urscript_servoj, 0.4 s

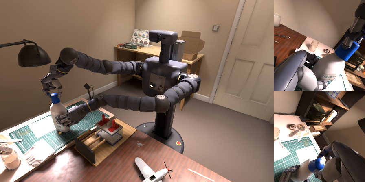R joints 102 3 -52 27 22 -105 63, 727 -230 224, 0 0 -100, 54 -84 0, 15, tips 9 26 124, 17 66 124, 6 45 63, -10 41 57, -21 41 52. L joints 87 -4 -90 59 27 -40 142, 720 -217 105, 35 -84 -42, -92 -39 0, 40, tips 14 -18 124, 21 -73 126, 4 -73 126, -12 -73 122, -28 -68 109. Torso joints 457. Base. Camera 995 459 593, -72 -52 -47, -60 80 4
servoj([1.7849, 0.0601, -0.9066, 0.4705, 0.3827, -1.8310, 1.1058]) # right
rq_move(215) # right
set_thumb([0.009, 0.026, 0.124]) # right
set_index([0.017, 0.066, 0.124]) # right
set_middle([0.006, 0.045, 0.063]) # right
set_ring([-0.010, 0.041, 0.057]) # right
set_little([-0.021, 0.041, 0.052]) # right
servoj([1.5147, -0.0764, -1.5731, 1.0316, 0.4671, -0.6906, 2.4728]) # left
rq_move(149) # left
set_thumb([0.014, -0.018, 0.124]) # left
set_index([0.021, -0.073, 0.126]) # left
set_middle([0.004, -0.073, 0.126]) # left
set_ring([-0.012, -0.073, 0.122]) # left
set_little([-0.028, -0.068, 0.109]) # left
set_torso([0.457])
set_base([0.000, 0.000, 0.0000])

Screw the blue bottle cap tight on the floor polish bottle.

servoj([1.7875, 0.0524, -0.9045, 0.4586, 0.3720, -1.8328, 1.1162]) # right
rq_move(254) # right
set_thumb([0.025, 0.052, 0.115]) # right
set_index([0.019, 0.046, 0.117]) # right
set_ring([-0.010, 0.042, 0.056]) # right
set_little([-0.021, 0.042, 0.051]) # right
servoj([1.5142, -0.0728, -1.5723, 1.0347, 0.4668, -0.6892, 2.4732]) # left
rq_move(188) # left
set_thumb([0.016, -0.038, 0.120]) # left
set_index([0.020, -0.061, 0.124]) # left
set_middle([0.004, -0.065, 0.123]) # left
set_ring([-0.012, -0.069, 0.121]) # left
set_little([-0.027, -0.069, 0.109]) # left
set_base([0.000, 0.000, -0.0001])
